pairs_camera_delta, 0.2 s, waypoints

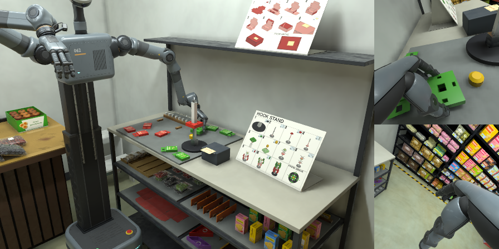R -461 -195 1153, 1 94 35, 67 25 -69, 96, tips 17 -13 122, 29 106 123, 6 107 125, -18 107 121. L 80 29 2089, -19 98 6, -89 -20 42, 47, tips 15 -3 124, 27 -89 128, 6 -44 67, -13 -40 59. Base. Camera 806, -1 -94 -35

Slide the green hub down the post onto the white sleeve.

R: position x=-1 y=+0 z=-1 rotation rx=+0.0 ry=+0.0 rz=-0.1 | L: position x=-41 y=-33 z=-22 rotation rx=+0.3 ry=+15.1 rz=+5.5 grip=-14 thumb thumb_x=+4 thumb_y=-26 thumb_z=-1 index index_x=-1 index_y=+15 index_z=+0 middle middle_x=+0 middle_y=-1 middle_z=-4 ring ring_x=+0 ring_y=-1 ring_z=-2 | base forward=+0 left=+0 turn_left=+0.0
